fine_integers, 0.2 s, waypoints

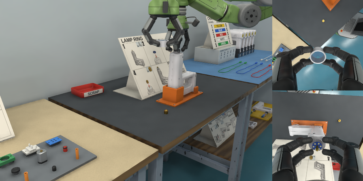R 556 -30 221, 0 0 -100, 44 90 0, 22, tips 18 -19 131, 18 19 131, -18 19 131, -18 -19 130. L 593 245 282, 0 0 -100, -98 -21 0, 23, tips 18 21 131, 18 -19 131, -18 -16 131, -18 18 131. Base. Camera 517 1056 399, 18 -93 -31, -98 -19 1
55595,-2951,22073,-7163,-30566,8,2193,1841,-1903,13116,1842,1891,13091,-1842,1883,13062,-1842,-1887,13047,59285,24499,28180,24448,-19690,-8,2343,1839,2056,13088,1842,-1887,13086,-1842,-1606,13125,-1842,1775,13095,0,0,0

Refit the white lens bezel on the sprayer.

55571,-2921,22275,-7254,-30522,23,2146,1841,-1899,13118,1842,1917,13085,-1842,1908,13056,-1842,-1976,13068,59335,24437,28190,24348,-19855,-57,908,1839,755,12288,2442,313,11687,-1242,193,12029,-1242,-319,11796,-49,2,1
